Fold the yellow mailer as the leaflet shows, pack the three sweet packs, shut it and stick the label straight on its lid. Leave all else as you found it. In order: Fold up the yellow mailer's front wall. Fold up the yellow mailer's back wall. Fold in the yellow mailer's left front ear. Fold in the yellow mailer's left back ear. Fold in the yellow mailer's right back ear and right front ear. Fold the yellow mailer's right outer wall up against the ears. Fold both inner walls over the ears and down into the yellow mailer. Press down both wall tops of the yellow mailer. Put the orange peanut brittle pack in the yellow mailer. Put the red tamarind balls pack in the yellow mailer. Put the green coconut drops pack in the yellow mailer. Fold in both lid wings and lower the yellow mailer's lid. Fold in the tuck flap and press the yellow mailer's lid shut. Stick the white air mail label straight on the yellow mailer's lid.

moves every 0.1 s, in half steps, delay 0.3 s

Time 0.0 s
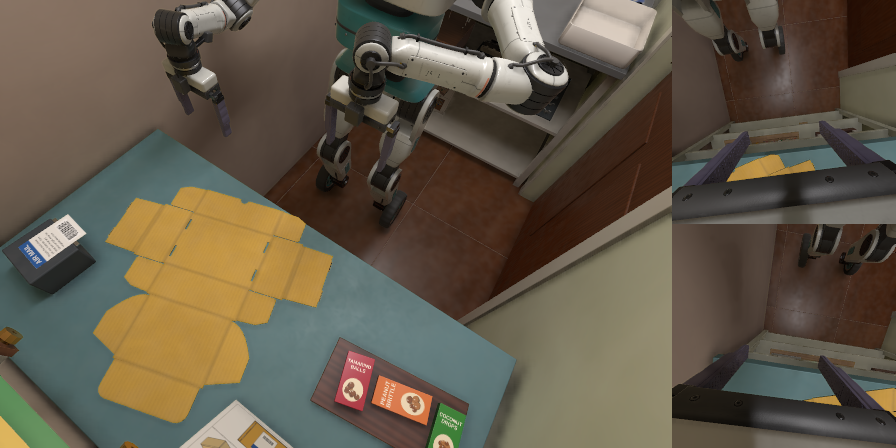C561 R422680428500600500583500445128e438640496 L520657385500600500583500445128e595600380

hold
R500506500 L500506500
R500520500e500518500 L500520500e500518500
R500536500e500536500 L500536500e500536500
R500546500e500544500 L500546500e500546500
R500546500e501544502 L500546500e500544500
R500542500e500542500 L500542500e500542500
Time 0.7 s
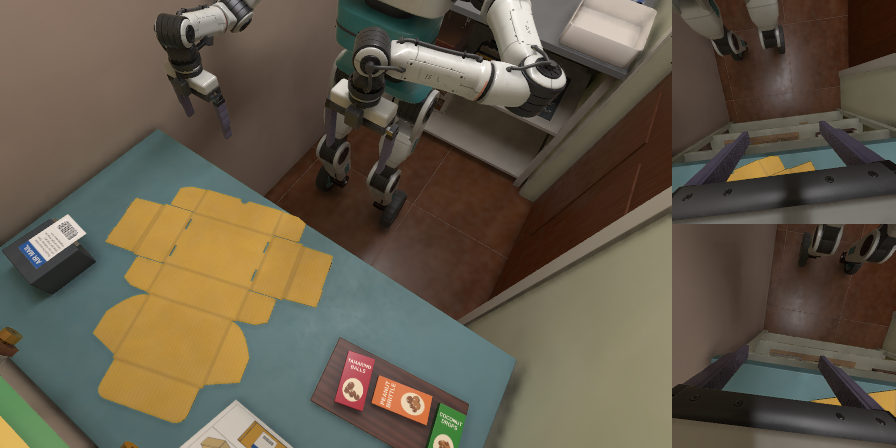C561 R422683428500600500583500445128e438641496 L520660385500600500583500445128e595601380

R500532500e499538498 L500532500e500536500
R500514500e499522498 Le500520500
hold
hold
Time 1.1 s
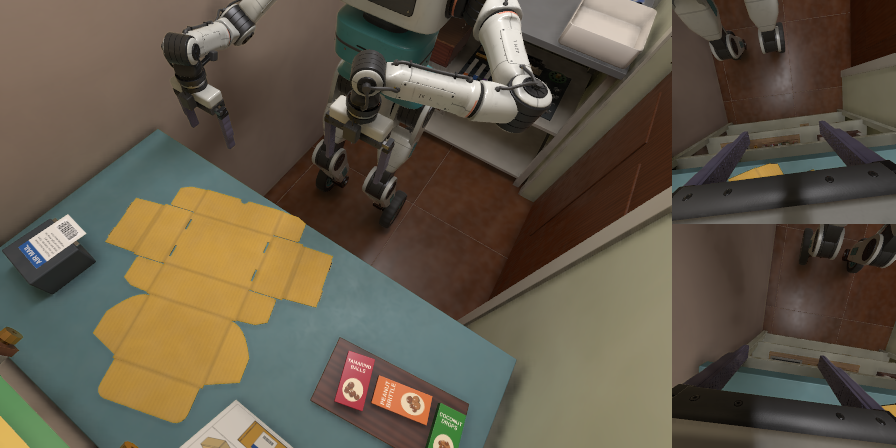C561 R422693428500600500583500445128e438651497 L520670385500600500583500445128e595611380

hold
hold
hold
B499500506
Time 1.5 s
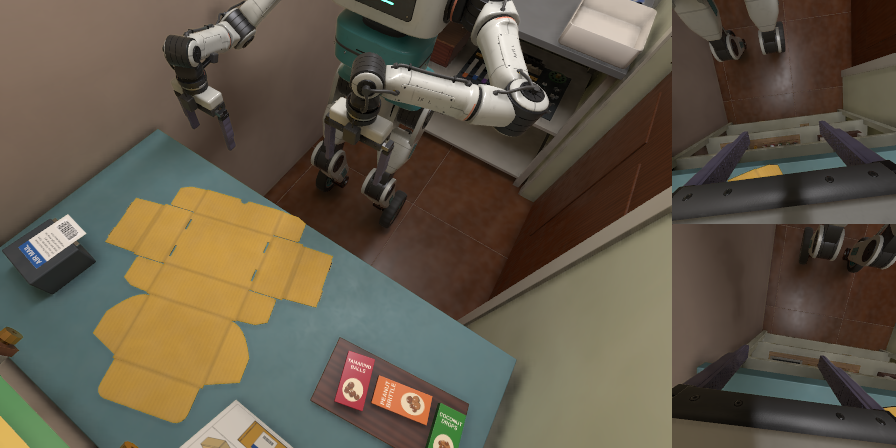C561 R422693428500600500583500445128e438654496 L520670385500600500583500445128e595614380

B497500518
B494500531
R501500497 L504500499 B492500543
R501500498 B490499554
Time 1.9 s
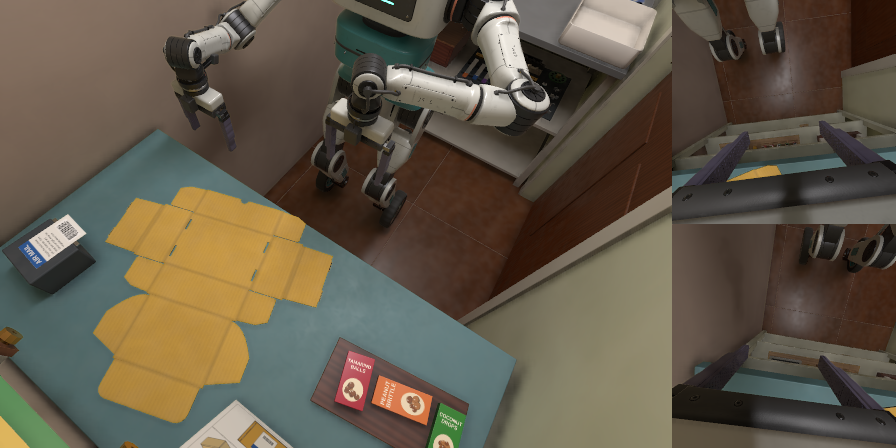C561 R423694427500600500584500446128e438654496 L522671385500600500584500446128e595614381

B488499563
R502498500 B487499569
R502498500 L502500500 B487499572
B487499573
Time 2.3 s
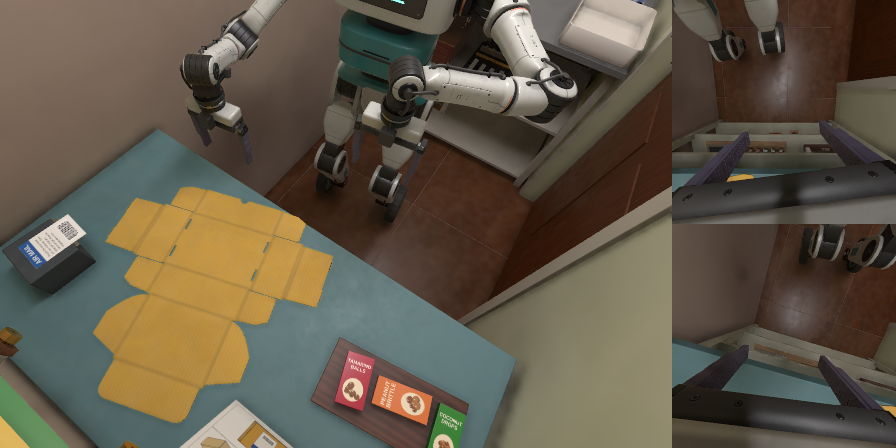C561 R437694412500600500591500458128e441654484 L541671385500600500591500459128e612614390

B487499572
B488499568
B489500562
B490500553
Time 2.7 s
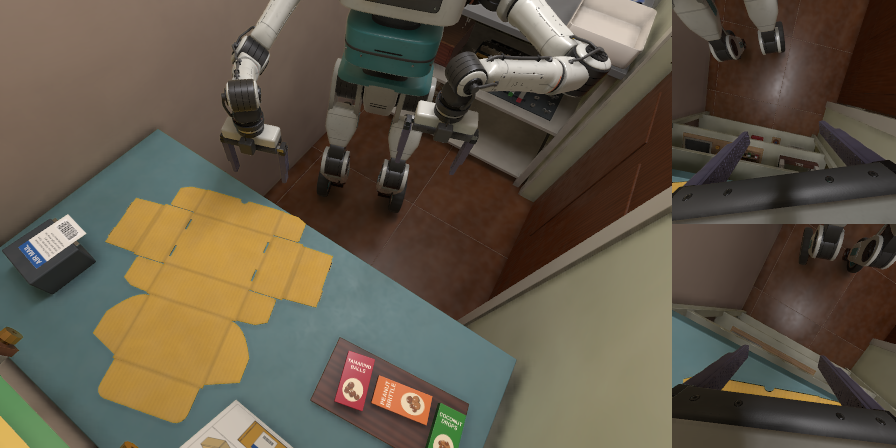C561 R462694394500600500598500479128e451654465 L570671391500600500598500480128e638614411

B492500543
R498500502 L498500502 B495500531
B497500518
R498502499 B501500507
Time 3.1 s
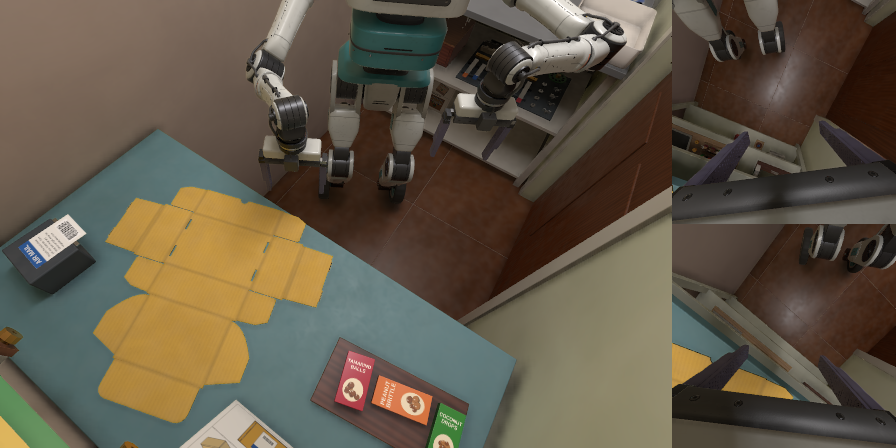C561 R486694384500600500600500497128e462654451 L593671400500600500600500498128e656614434

R498502501 L498500499 B512500509
R498502499 B527500520
B541501531
R503502497 B551502539
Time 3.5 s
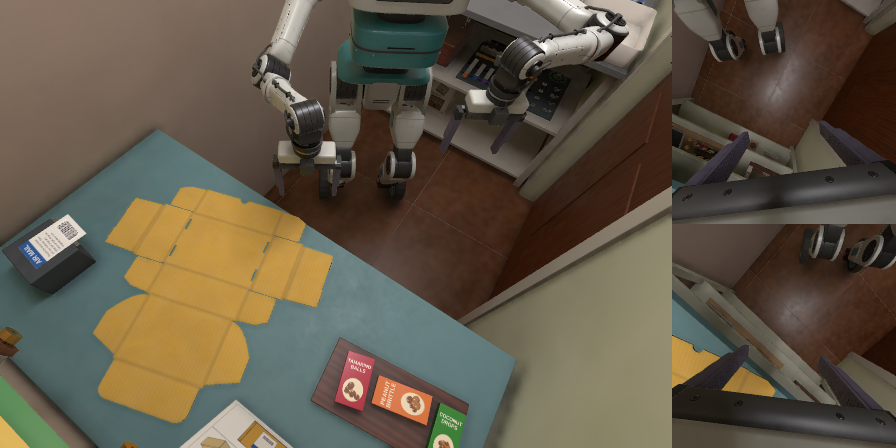C561 R492693381500600500600500502128e466654447 L598670403500600500600500503128e661614442

R503500499 B556502543
B555502543
B549502538
B539501530
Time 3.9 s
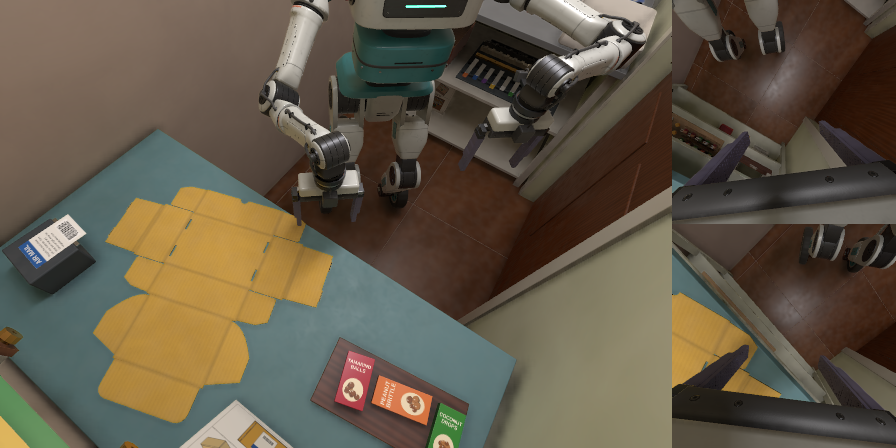C561 R507694357500600500599500512128e473654423 L610671388500600500599500513128e668614435

B525501520
B510500508
R496498503 B502500495
R496498503 B502500484
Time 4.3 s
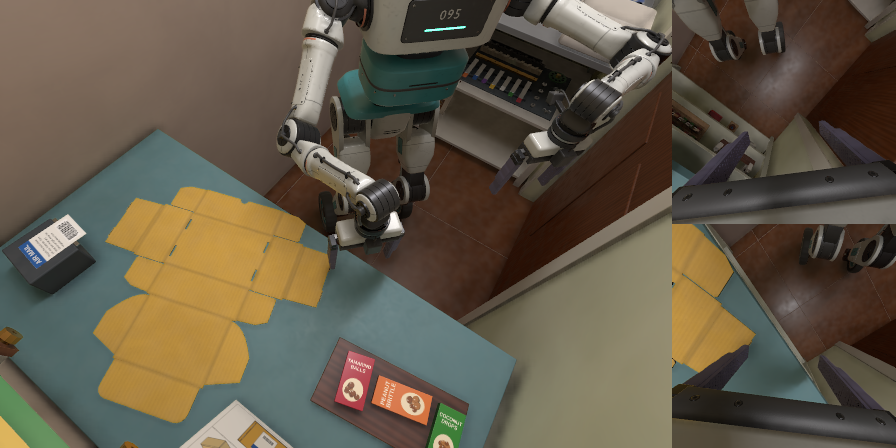C561 R527694332500600500597500523128e487654392 L626671374500600500597500523128e678614427

B507500473
L500502496 B513499464
R498502499 B516499454
L496500498 B519499446
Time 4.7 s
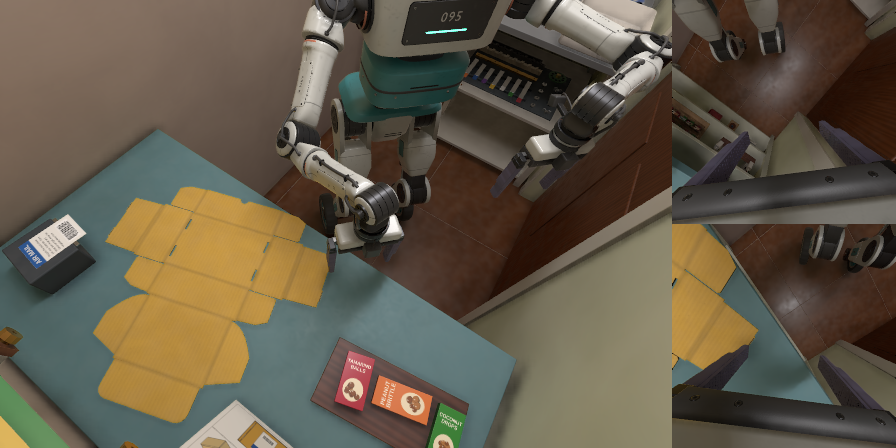C561 R523693331500600500598500521128e487654390 L623670371500600500598500521128e679614423

R497500501 B521499438
B523499432
B524499428
B525498425
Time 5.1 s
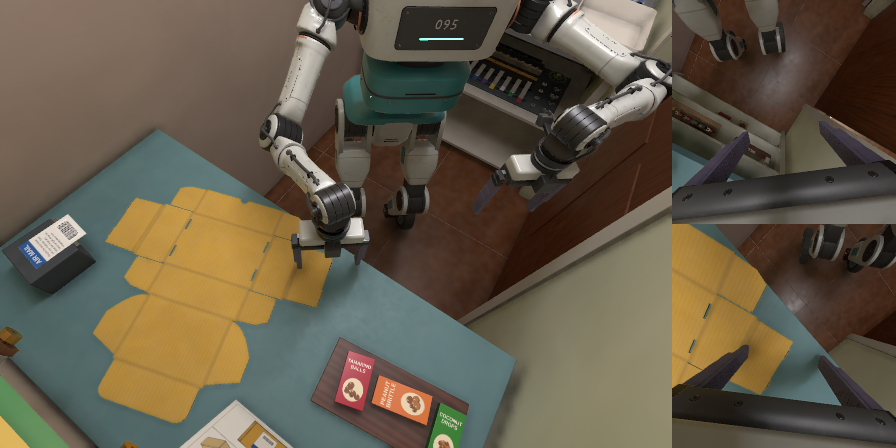C561 R503694331500600500600500506128e476654394 L608671356500600500600500506128e671614401

B526498423
L498500500 B526498422
B525498423
R498500502 L500500500 B524498427
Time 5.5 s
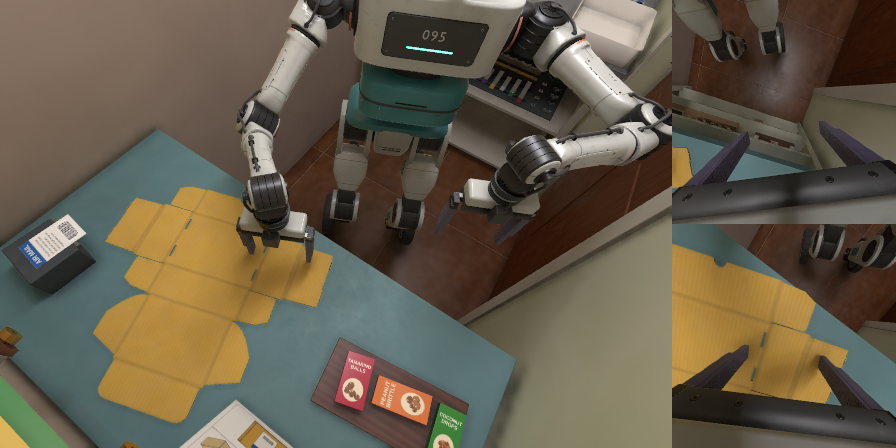C561 R473694337500600500599500483128e462654404 L581671338500600500599500484128e653614368

B523499431
R500500500 B521499437
B518499444
B515499452
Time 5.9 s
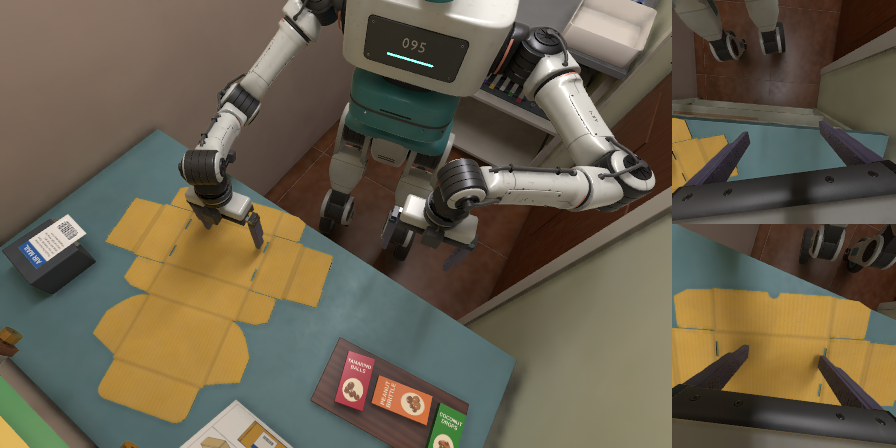C561 R444694351500600500592500461128e449654419 L549671326500600500592500461128e626614338

R502498499 B513499461
L502500499 B510500471
R501500497 L502500499 B506500482
B502500493
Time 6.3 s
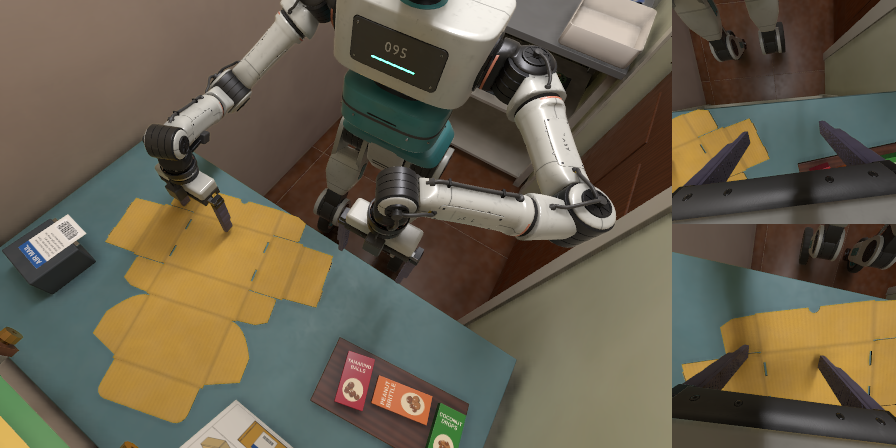C561 R427694364500600500584500446128e442654431 L526671322500600500585500447128e602614320

R502498499 L503498501
L502500499
hold
hold
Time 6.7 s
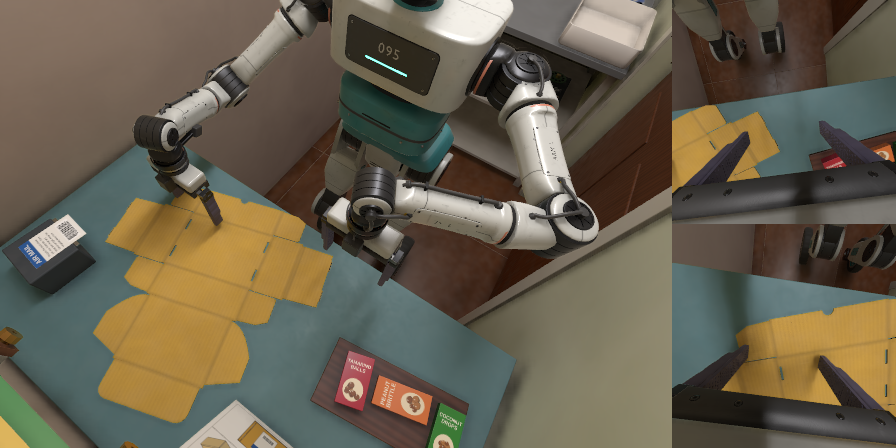C561 R422694368500600500582500442128e440654435 L519671322500600500582500443128e593614315

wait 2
L495500498499500503500
L488500496498502505500
L480498493495504510500
L470496490493506516500e506496500
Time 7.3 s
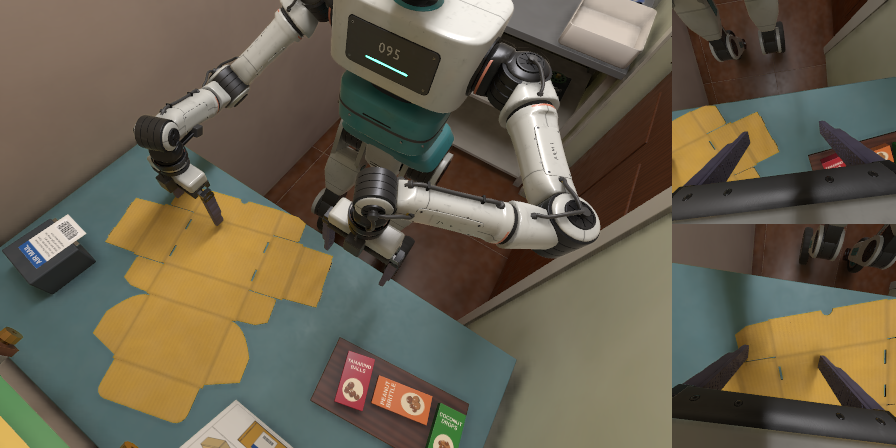C561 R422694367500600500582500443128e440654435 L520671321500600500582500443128e594614315

L462494485492506518500e508488499
L452490482490508523500e506492500
L443484481487512527500e513498499
L436478480483514532500e513494499
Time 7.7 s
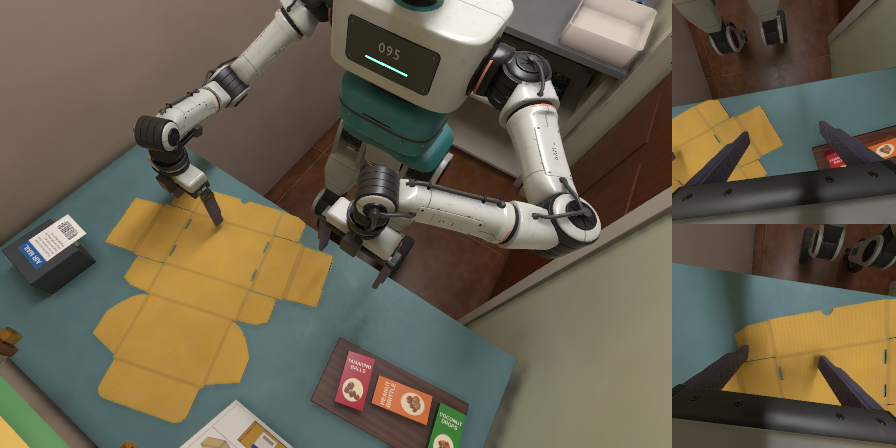C561 R422694367500600500582500443128e440654435 L516670320492600497580504440128e595614315

L426474475477514535500e506492500
L417468474472516539500e504500500
L410460483469520542500e506498500
Re500500500 L410450494467524543500e504500500
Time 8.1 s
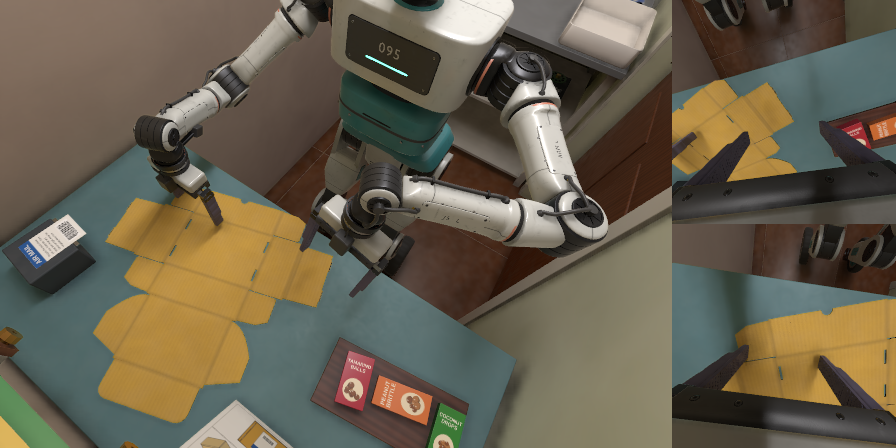C561 R422694368500600500582500443128e440654435 L503667316472595488573513433128e596612315

Re501500502 L407438510466530545500e502502499
L408426529465538548500e504500500
L416418554465542548500e506502500
Re500500500 L426412580463548549500e503500501
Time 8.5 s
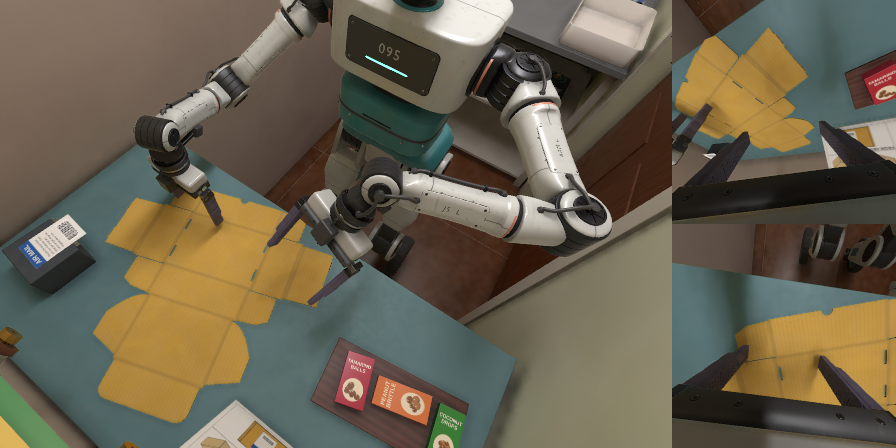C561 R422694368500600500582500443128e440654435 L484658312443578475557516420128e597612315

Re499500498 L441414602460554546500e502500499
L454422597445556541500e498504501
L463434583426556537500e492504501
L472450584414554533500
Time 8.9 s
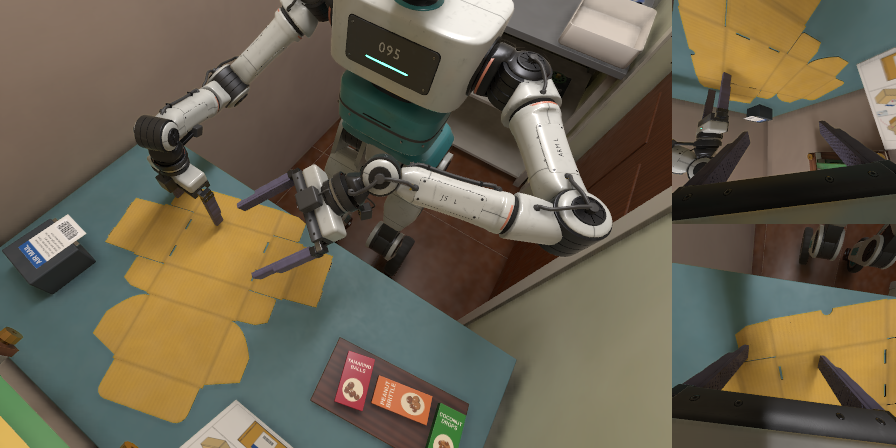C561 R422694367500600500582500443128e440654435 L466641323413545481524506403128e597611315

L485464594410552533500
L498482606410554533500
L512504609411554530500
L525526608411556530500
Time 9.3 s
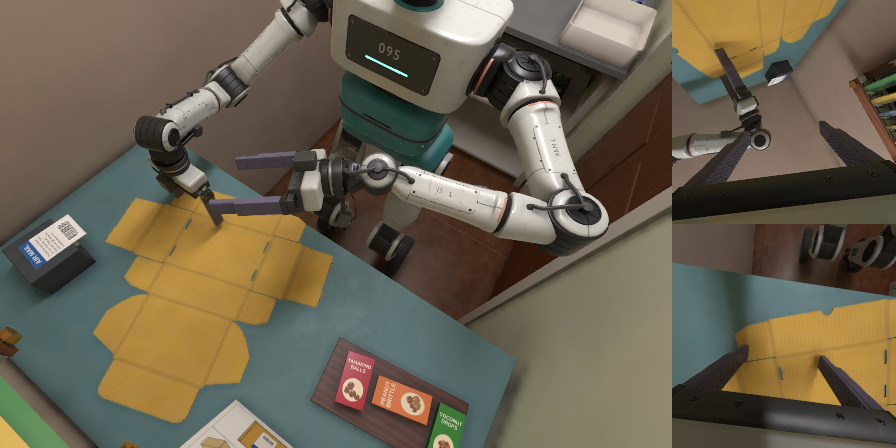C561 R422694367500600500582500443128e440654435 L457626343402516507487456411128e595611315

L534536598411556530500
Re501500502 L538538575411554530500e487496501
Re501500502 L540542553412554528500e489494500
Re500500500 L541560534412552523500e487492501
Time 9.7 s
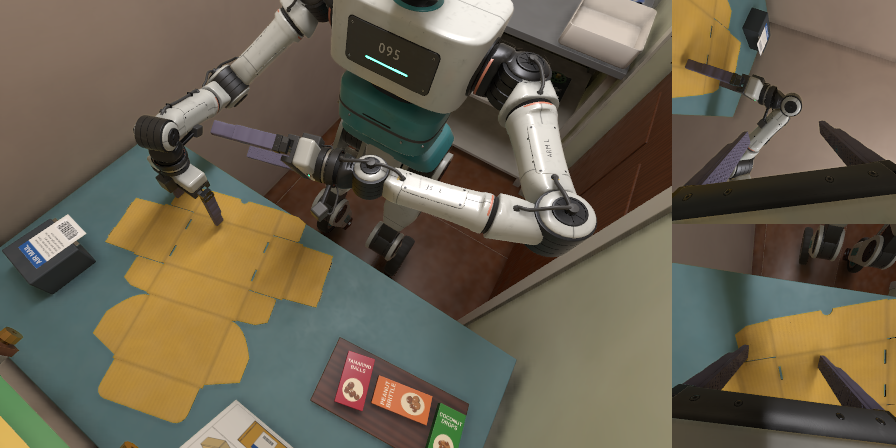C561 R422694367500600500582500443128e440654435 L459626367409510539477407470128e591613315

Re500500500 L541572512415548520500e489490500
L541578490418546515500e489490500
L538580470422544509500e489488500
L533578453427540505500e487490501
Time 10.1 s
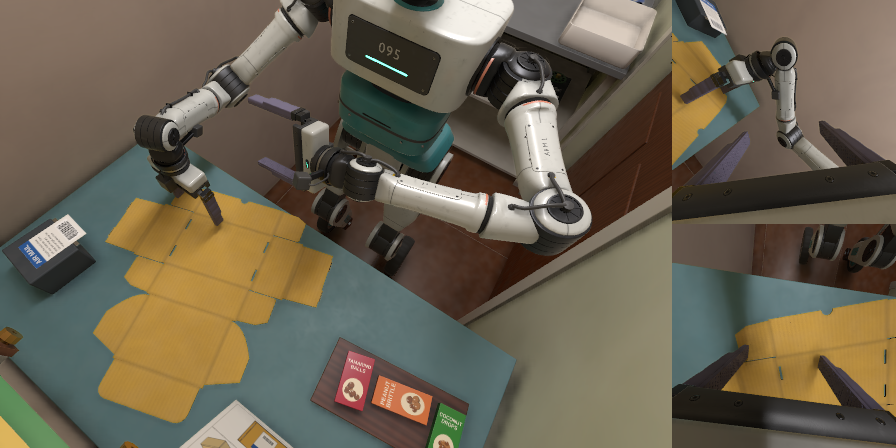C561 R422694367500600500582500443128e440654435 L468637380426528562500409541128e589611316

L532572438432536503500e491492499
L531566430437532499500e492492501
L527554425441526497500e490488502
L522542425447522495500e490490502
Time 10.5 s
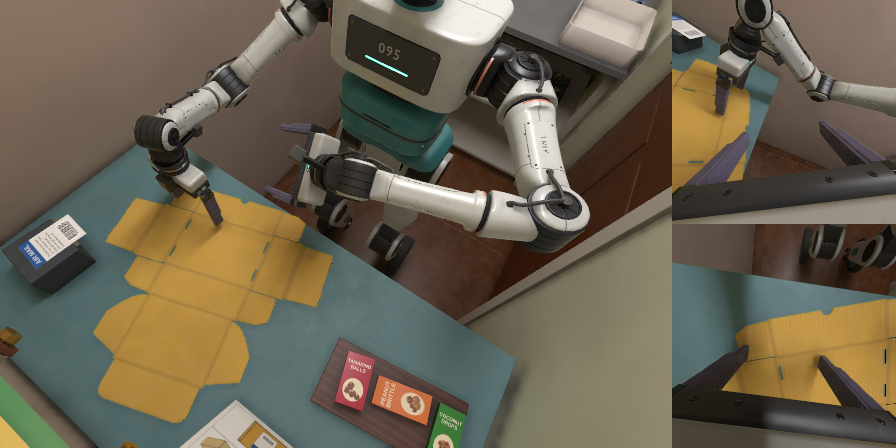C561 R422693367500600500582500443128e440654435 L476654374443559557528448581128e587609316

L519532428455520494500e490492502
L517526433461516494500e490496502
L516518440467512493500e492496501
L514512452474510493500e494494502
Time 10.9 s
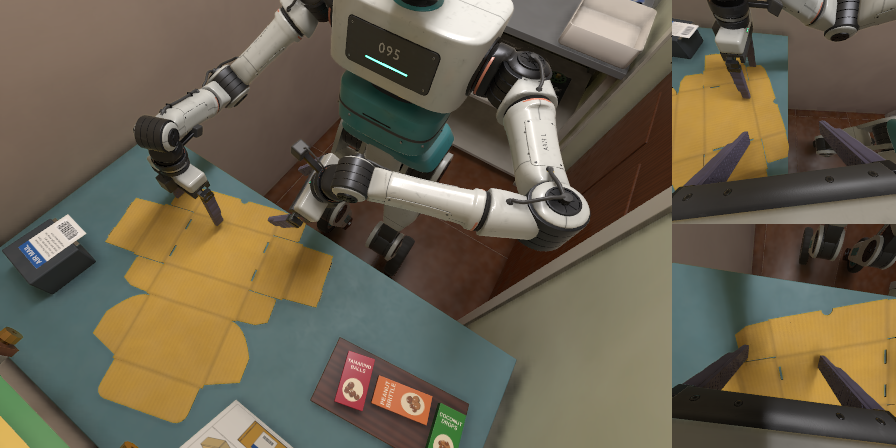C561 R422694367500600500582500443128e440654435 L482666358455582536546487588128e586607316

L510508464481506495500e498492501
L506504476488504496500e500496500
L502498489493502498500e500496500
L501502497
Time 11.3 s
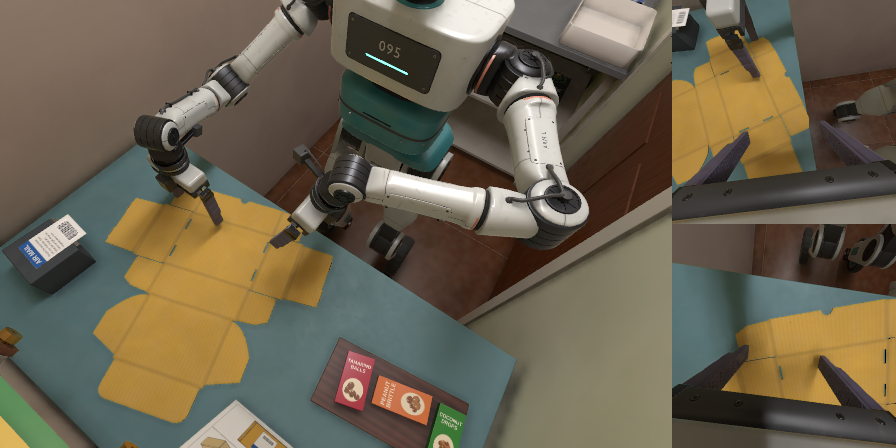C561 R422694367500600500582500443128e440654435 L486671345462591519555506583128e585606316

hold
hold
hold
E495500
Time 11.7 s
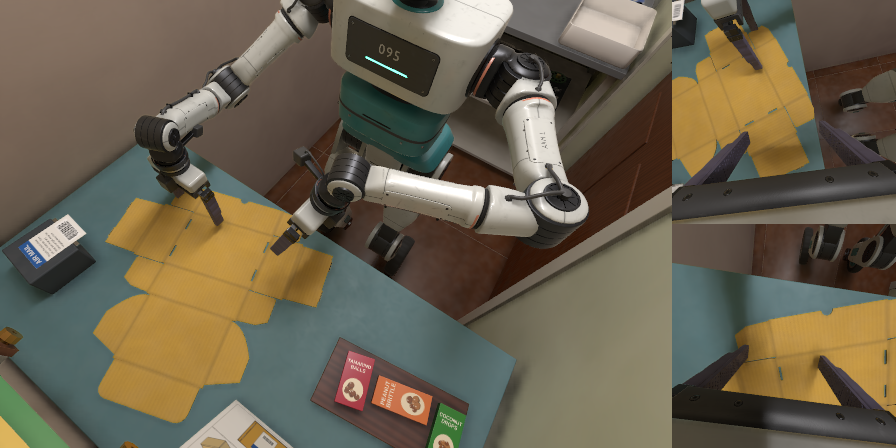C561 R422694368500600500582500443128e440655435 L486671342464592513557510581128e584606316

E476500
E453499
E438499
E445499
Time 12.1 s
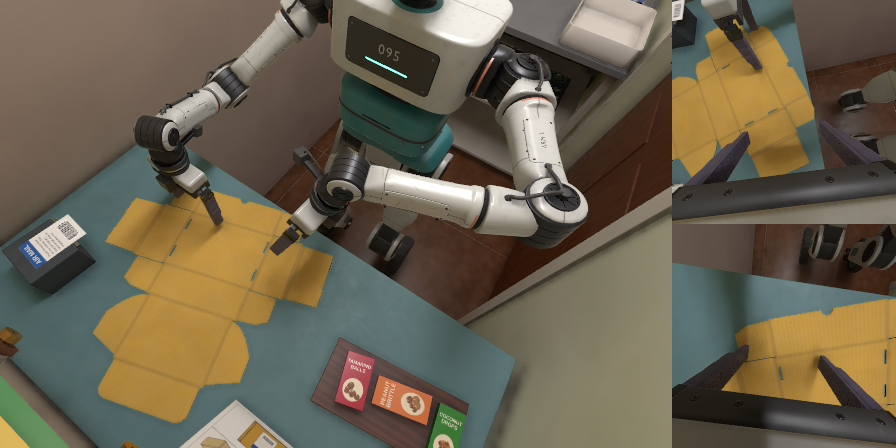C561 R422694367500600500582500443128e440654435 L486671342464592513557510581128e584606316

hold
hold
hold
hold
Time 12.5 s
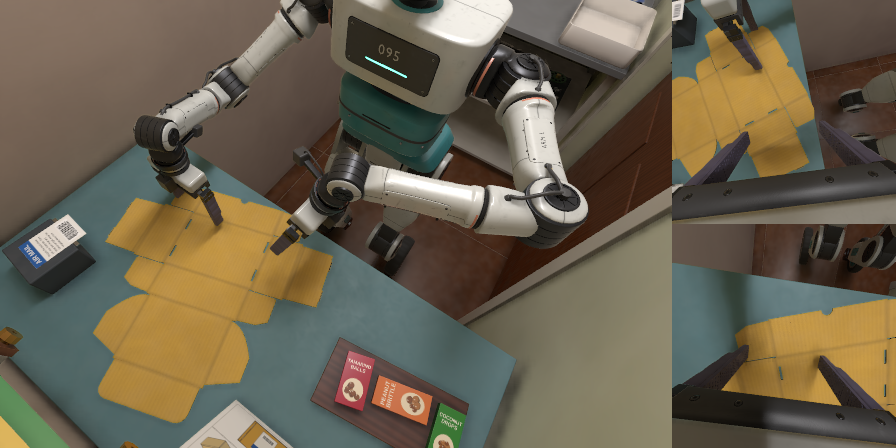C561 R422694368500600500582500443128e440654435 L486671342464592514557510581128e584606316

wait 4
R496500495500500503500
R493502488498498507500
R489504476494496512500
R484504465490494517500
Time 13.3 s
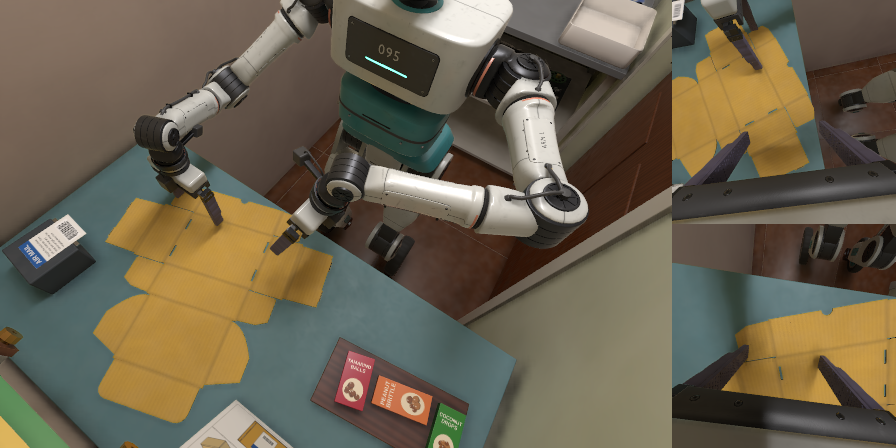C561 R422694367500600500582500443128e440654435 L486671342464592514557510581128e584606316

R479502456488492521500
R475500446486488525500e501490494
R472496436483486530500e501490494
R472488426481482534500e501494492
